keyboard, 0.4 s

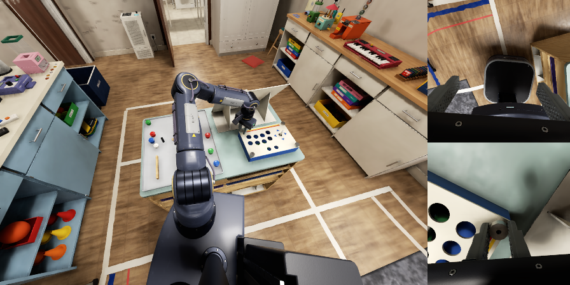R 172 683 535, 0 100 0, -72 0 69, 25. L -466 378 -148, 0 100 0, 12 0 99, 110. Base. Head -83 57. Camera 755, 0 83 55, 100 0 0

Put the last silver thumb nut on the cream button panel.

R> e2 z15
